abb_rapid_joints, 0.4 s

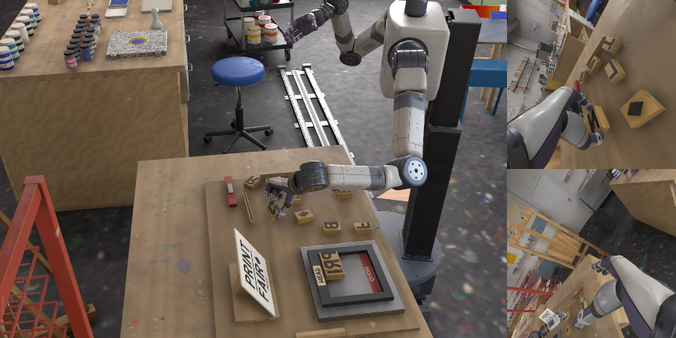R joints 31 34 -9 143 -120 78 -66, 436 -72 360, 10 98 -14, 93 -15 -35, 96, tips 15 -12 123, 21 106 124, 4 106 125, -13 107 122, -28 104 102. L joints -5 47 36 85 81 -84 -96, 444 579 54, 39 18 -90, -46 89 -2, 29, tips 15 -15 124, 15 -75 125, 7 -43 69, -10 -40 61, -21 -39 55. Torso joints 719. Base. Camera 292 1808 1092, 14 -80 -58, -99 -16 -2
T_ROB_R: MoveAbsJ [31.1,34.0,-8.8,143.2,-119.6,77.5,-65.7], vmax, fine, tool0;
T_ROB_R: g_MoveTo 96.0;
T_ROB_R: Set_thumb [14.9,-12.0,123.1];
T_ROB_R: Set_index [21.1,105.6,124.2];
T_ROB_R: Set_middle [3.9,106.3,125.3];
T_ROB_R: Set_ring [-12.6,106.7,121.6];
T_ROB_R: Set_little [-28.2,104.3,102.2];
T_ROB_L: MoveAbsJ [-4.8,46.9,35.8,84.8,81.2,-84.1,-96.0], vmax, fine, tool0;
T_ROB_L: g_MoveTo 29.3;
T_ROB_L: Set_thumb [14.9,-14.8,124.4];
T_ROB_L: Set_index [15.1,-74.9,125.1];
T_ROB_L: Set_middle [6.5,-43.3,68.6];
T_ROB_L: Set_ring [-9.7,-40.3,60.5];
T_ROB_L: Set_little [-21.0,-39.2,55.1];
Set_torso [718.9];
Set_base [0.0,0.0,0.0];

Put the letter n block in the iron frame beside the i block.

T_ROB_L: MoveAbsJ [-10.9,47.1,50.4,89.3,76.2,-84.9,-83.1], vmax, fine, tool0;
T_ROB_L: g_MoveTo 14.3;
T_ROB_L: Set_thumb [15.2,-26.6,123.2];
T_ROB_L: Set_index [16.2,-63.2,123.3];
T_ROB_L: Set_middle [6.5,-43.4,64.2];
T_ROB_L: Set_ring [-9.6,-41.2,57.3];
T_ROB_L: Set_little [-21.1,-40.2,52.1];
Set_base [0.0,-0.2,0.0];
